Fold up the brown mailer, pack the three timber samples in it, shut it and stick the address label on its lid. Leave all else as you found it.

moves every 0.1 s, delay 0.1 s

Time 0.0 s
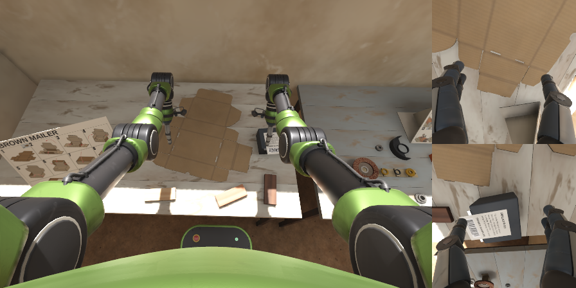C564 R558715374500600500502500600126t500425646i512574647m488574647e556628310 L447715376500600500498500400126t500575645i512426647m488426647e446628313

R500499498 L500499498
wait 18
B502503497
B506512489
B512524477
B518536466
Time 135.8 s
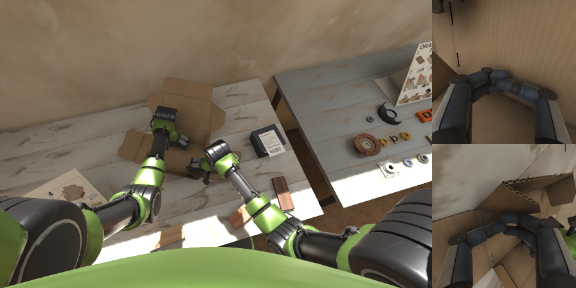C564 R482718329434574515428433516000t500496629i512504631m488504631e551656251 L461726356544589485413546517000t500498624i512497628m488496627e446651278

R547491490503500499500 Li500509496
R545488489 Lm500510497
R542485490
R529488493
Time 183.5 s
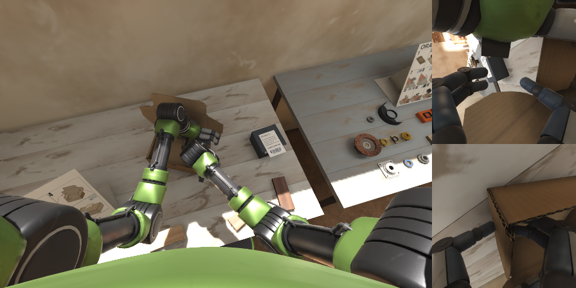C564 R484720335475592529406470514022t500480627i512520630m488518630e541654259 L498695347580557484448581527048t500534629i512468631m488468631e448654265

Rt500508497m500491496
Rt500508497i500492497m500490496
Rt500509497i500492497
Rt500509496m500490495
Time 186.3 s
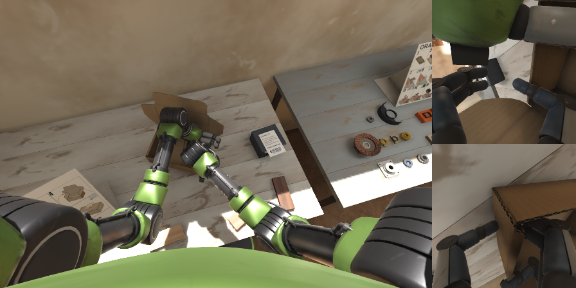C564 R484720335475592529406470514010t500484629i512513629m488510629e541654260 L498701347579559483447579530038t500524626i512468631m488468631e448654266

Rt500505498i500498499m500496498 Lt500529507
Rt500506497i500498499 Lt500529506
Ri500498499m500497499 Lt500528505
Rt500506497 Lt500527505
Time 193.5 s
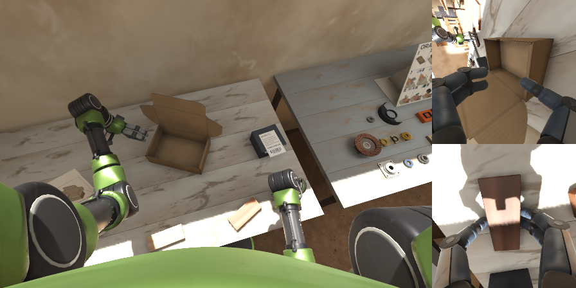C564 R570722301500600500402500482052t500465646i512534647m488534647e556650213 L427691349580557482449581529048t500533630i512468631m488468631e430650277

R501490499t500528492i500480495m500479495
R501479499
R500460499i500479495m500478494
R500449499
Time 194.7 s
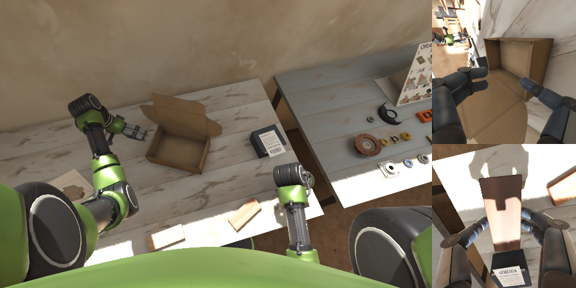C564 R569705301500600500402500481049t500467645i512534647m488533647e557649211 L427691349580557482449581529048t500533630i512468631m488468631e430650277

R432489528500480500500
R426488530500478500500
R424488531500478501500
R424488531500478501500
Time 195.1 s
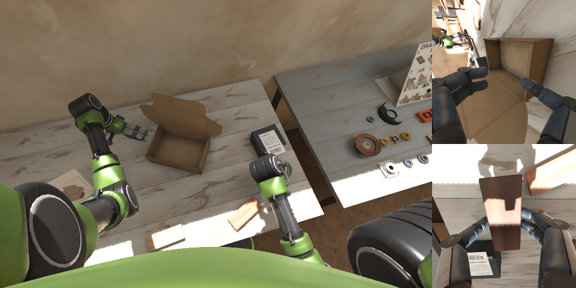C564 R543702312501600500410501455049t500468645i512534647m488533647e564653224 L427691349580557482449581529048t500533630i512468631m488468631e430650277

R424488531500478501500
R424489530499478501500
R424490530500478501500
R424491531500478501500
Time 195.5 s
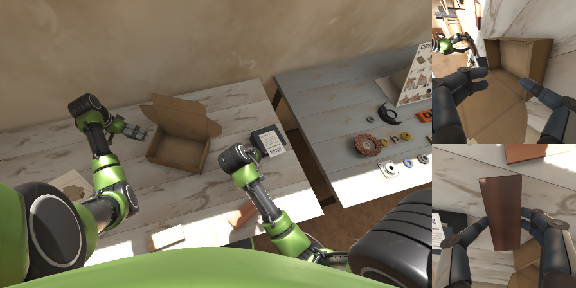C564 R518698322501600500424500435049t500468645i512534647m488533647e558656241 L427691349580557482449581529048t500533630i512468631m488468631e430650276

R424491531500477501500
R424492531500477501500
R425494531500478501500
R425495531500478501500
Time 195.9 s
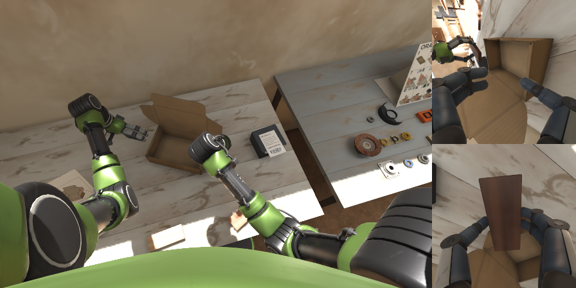C564 R496697331501600500441500419049t500468645i512534647m488533647e545654256 L427691349580557482449581529048t500533630i512468631m488468631e430650276

R425496531500478501500
R425497531500478501500
R425499532501478502500
R429503530501479502500
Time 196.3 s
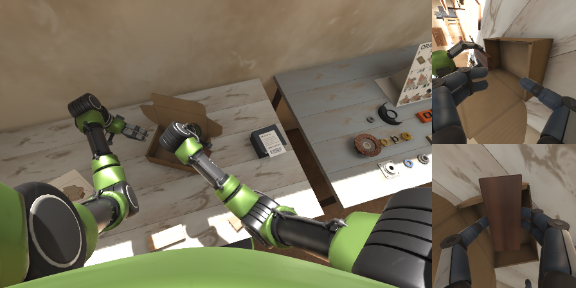C564 R471696342501600499463499407049t500468645i512534647m488533647e529649268 L428691348580557482449581529048t500533630i512468631m488468631e431650276

R449520521501485502500
R473539511
R493555503500497501500
R501559500
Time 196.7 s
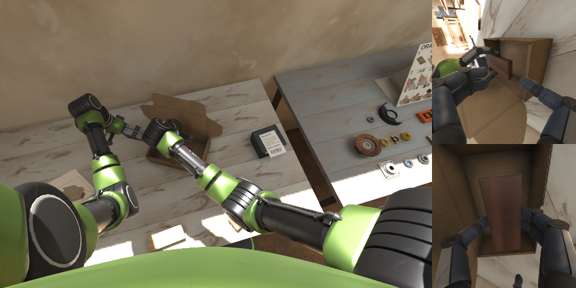C564 R458709347500600499476499403049t500468645i512534647m488533647e520643275 L428691348580557482449581529048t500533630i512468631m488468631e431650276

R503550499
R502537499
R501521499
R501510499t500519495i500484496m500483496
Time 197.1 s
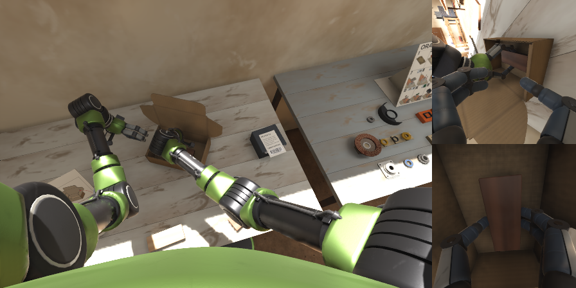C564 R458721347500600499476499403049t500467645i512534647m488533647e518642276 L428691348580557482449581529048t500533630i512468631m488468631e431650276

Rt500506499i500494499m500494499
Rt500499500i500501500m500501500
Rt500498500i500502500m500502500
Rt500497500i500503500m500503500
Rt500497500i500504500m500504500
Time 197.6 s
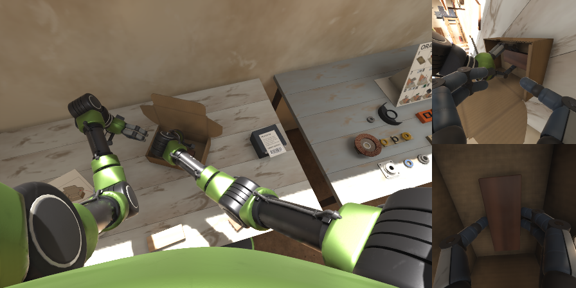C564 R458721347500600499476499403055t500464645i512536647m488536647e518642276 L428691348580557482449581529048t500533630i512468631m488468631e431650276

Rt500491500i500508500m500508500
Rt500493500i500506500m500506500
hold
hold
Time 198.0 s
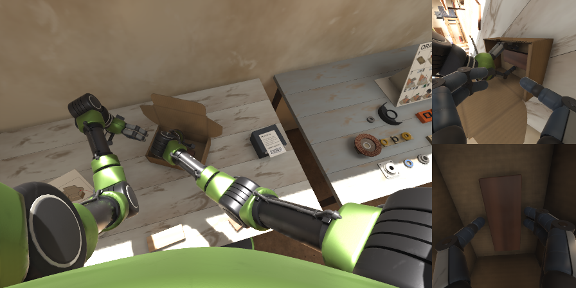C564 R458721347500600499476499403068t500457645i512542647m488542647e518642276 L428691348580557482449581529048t500533630i512468631m488468631e431650276

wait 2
Lt500502502i500498502m500498502
Lt500511510i500489510m500489510
Lt500526516i500474516m500474516
Lt500535514i500469514m500469514
Lt500529507i500474507m500474507
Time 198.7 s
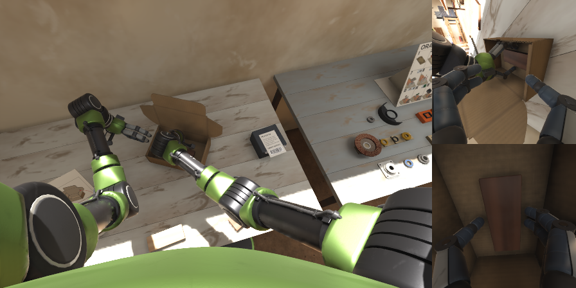C564 R458721347500600499476499403068t500457645i512542647m488542647e518642276 L428691348580557482449581529097t500558645i512444646m488444646e431650276

hold
Lt500507499i500491499m500491499
hold
hold
R501478499
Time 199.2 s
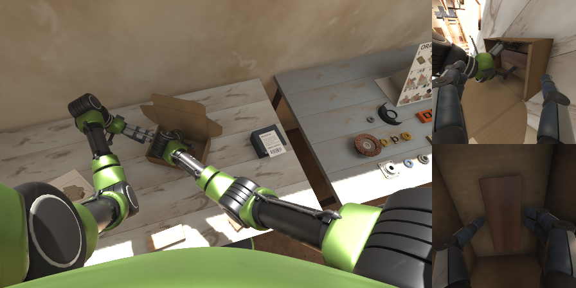C564 R458721347500600499476499403068t500457645i512542647m488542647e518642276 L428691348580557482449581529126t500575646i512427647m488427647e431650276

R501456499
R501438500
R506437497500502500500
R528452488501513503500
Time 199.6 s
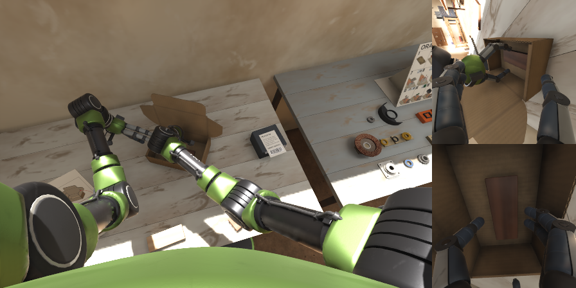C564 R458708347499600500476500403068t500457645i512542647m488542647e521644274 L428691348580557482449581529126t500575646i512426647m488426647e431650276

R555471477502526505500
R577486470503536508500
R586492469504540508500
R590494473504541508500
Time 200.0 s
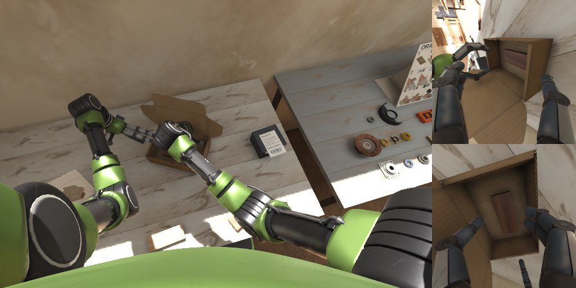C564 R479697340492600505445499416068t500457645i512542647m488542647e536652263 L428691348580557482449581529126t500575646i512426647m488426647e431650276

R590494477504542508500
R591495482504542508500
R591495486504542508500
R592496491503542508500
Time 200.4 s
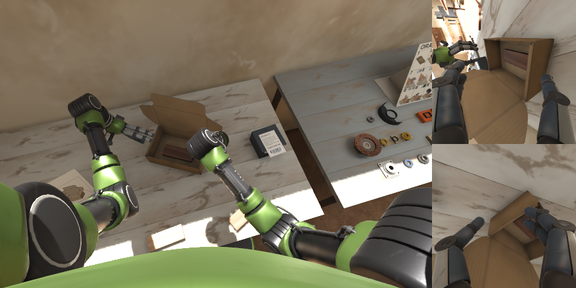C564 R507696334486598514413495450068t500457645i512542647m488542647e552656250 L427691349580557482449581529126t500575646i512426647m488426647e430650276

R592496496504542508500
R592497500504542508500
R592497504504542508500
R592498506504542508500
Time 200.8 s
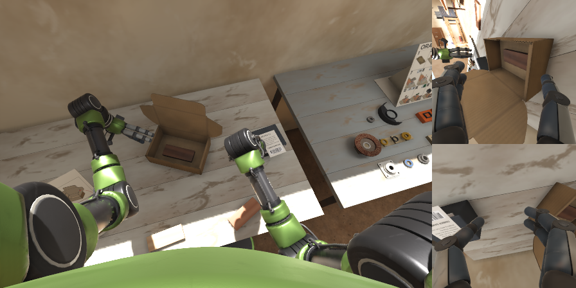C564 R533694334485596524401487489068t500457645i512542647m488542647e557656240 L427691349580557482449581529126t500575646i512426647m488426647e430650276

R591498508504542508500
R591498508504542508500
R592497508504542508500
R592497506504542508500
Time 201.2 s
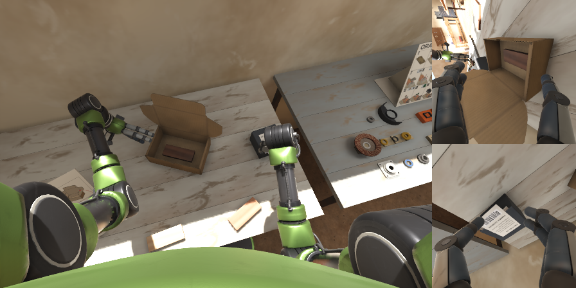C564 R563693337489593534409477534068t500457645i512542647m488542647e555656240 L427691349580557482449581529126t500575646i512426647m488426647e430650276

R592497504504542508500
R592497502504538507500
R592497499503533506500
R593496496502522503500
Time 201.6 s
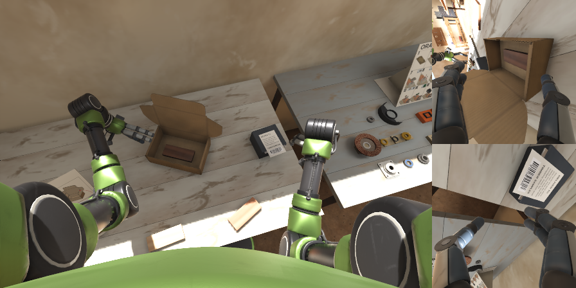C564 R593692339497591541435466568068t500457645i512542647m488542647e557656249 L427691349580557482449581529126t500575646i512426647m488426647e430650276

R590495494
R575496493
R556497494
R533498495
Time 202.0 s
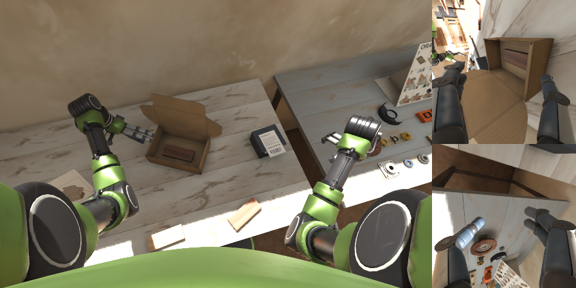C564 R622691337500590543446464576068t500457645i512542647m488542647e564654258 L427691348580557482449581529126t500575646i512426647m488426647e430650276

hold
hold
hold
hold
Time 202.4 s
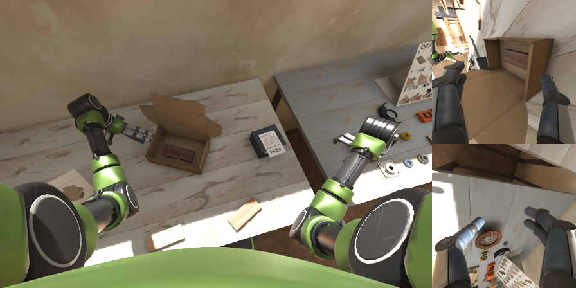C564 R626691337501590543446464576068t500457645i512542647m488542647e566654259 L427691348580557482449581529126t500575646i512426647m488426647e430650276

hold
L524486503503502507500t500491500i500508500m500508500
R500500499 L550474505506505515500t500488500i500512500m500512500
L574472502509507521500i500511499
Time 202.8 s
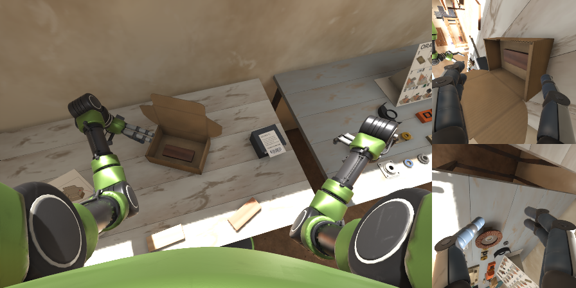C564 R626691337501590543446465576068t500457645i512542647m488542647e566654259 L431689349578560482447579530122t500571646i512431647m488431647e433651275

L585480495510508523500t500490499i500511499m500510499
R501500499 L588493489510507523500t500490499i500511499m500510499
L588502485509507522500t500489499i500513500m500511499
L587508483509507522500t500489500i500506501m500512500
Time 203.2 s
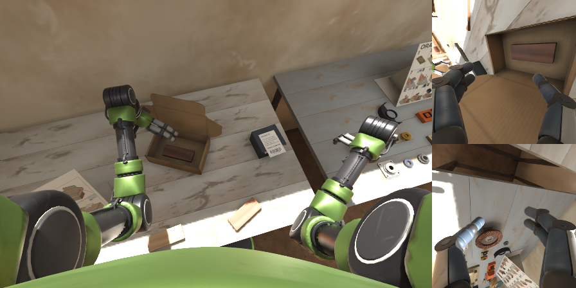C564 R626691337501590543446465576068t500457645i512542647m488542647e565654259 L457684348557580483431558543094t500557646i512446646m488445647e444654266

L586512482509508522500t500495500i500506500m500506500
L586514481510508522500t500494500i500505500m500505500
L587515480510508522500t500497500i500503500m500502500
L587514480510508522500t500492500i500506500m500506500
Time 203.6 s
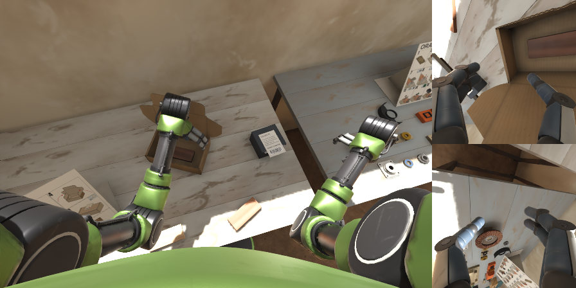C564 R626691337501590543446465576068t500457645i512542647m488542647e565654259 L485688343533594488423533554078t500548645i512453646m488453646e451654263

L588513481509508522500t500497500i500503500m500503500
L587512482508507520500t500499500i500501500m500501500
L588510483507506517500t500502500
L587506485505504511500m500498500
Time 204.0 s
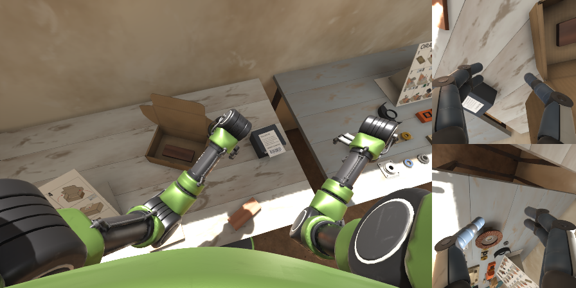C564 R626691337501590543446465576068t500457645i512542647m488542647e565654259 L514693337507600497423508563071t500545645i512456646m488456646e466651268

L584502487i500499500m500499500
L569498491
L551497494
L528497497500500499500
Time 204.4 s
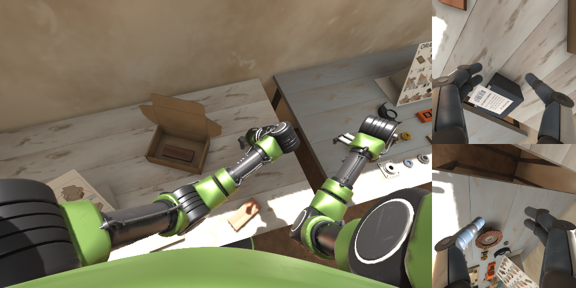C564 R625691337501590543446465576068t500457645i512542647m488542647e565654259 L540694334499600500424499565073t500546645i512456646m488455646e483643274

L512498498
hold
hold
hold
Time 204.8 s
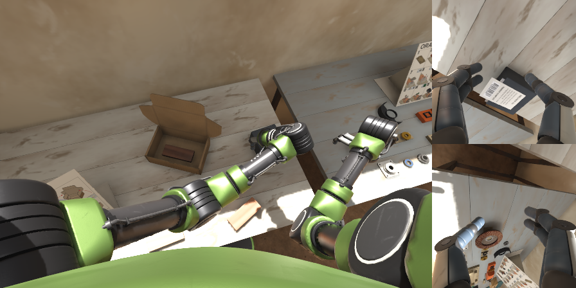C564 R625691337501590543446465576068t500457645i512542647m488542647e565654259 L545694333500600500424500565073t500546645i512455646m488455646e486641275

hold
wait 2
L498499500
hold
hold
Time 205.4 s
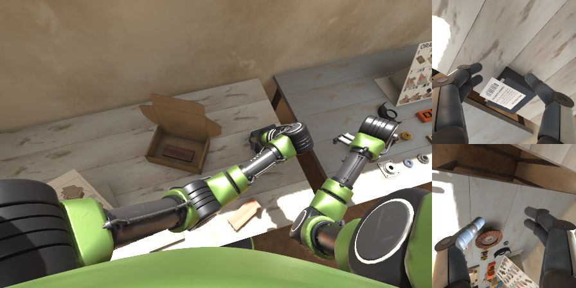C564 R626691337501590543446465576068t500457645i512542647m488542647e565654259 L545694334500600500424500565073t500546645i512455646m488455646e486641275

L498499499
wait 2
L499499499
B497502499
B489506496
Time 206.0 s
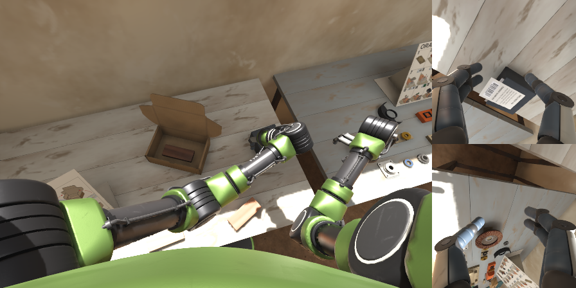C564 R625691337501590543446465576068t500457645i512542647m488542647e565654259 L544694333500600500424500565073t500546645i512455646m488455646e485641274

B477513491
B464520486
B454526483
B447530481
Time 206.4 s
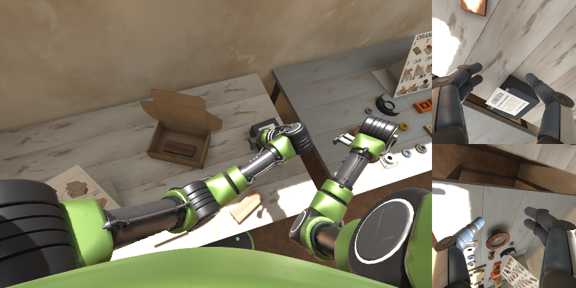C564 R625691335501591542446465577068t500457645i512542647m488542647e563654256 L544694332500600500424500565073t500546645i512455646m488455646e484642272

B444532479
B444532478
B447530479
B452527482
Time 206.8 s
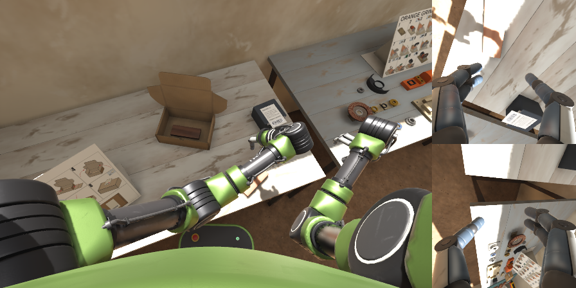C564 R626691337501590543446464576068t500457645i512542647m488542647e565654260 L545693334500600500424500565073t500546645i512455646m488455646e486641276

B461522485
B472516489
B484509493
hold
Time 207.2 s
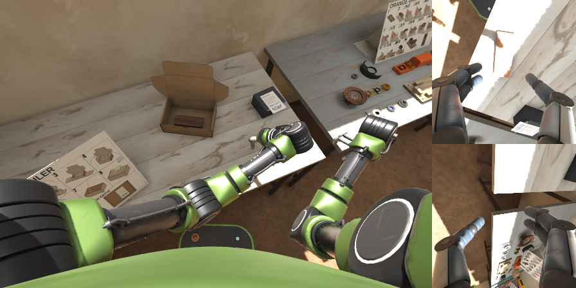C563 R626690338501590543446464576068t500457645i512542647m488542647e566654261 L545693335500600501424500565073t500546645i512455646m488455646e487641277

hold
hold
hold
R498497497500500500500
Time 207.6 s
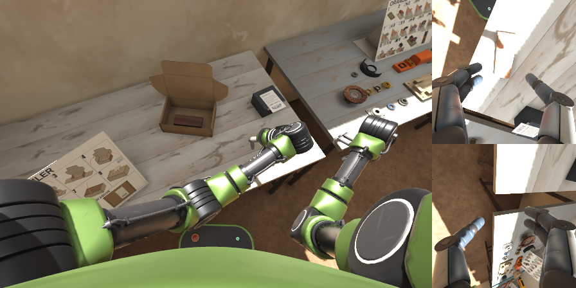C564 R625691336501591542446465577068t500457645i512542647m488542647e564654258 L544694333500600500424500565073t500546645i512455646m488455646e485641274

hold
hold
hold
hold
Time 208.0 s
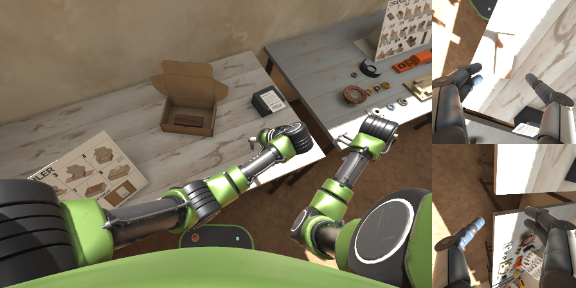C564 R626691337501591542446465577068t500457645i512542647m488542647e565654260 L545694334500600500424500565073t500546645i512455646m488455646e486641275

hold
hold
hold
hold
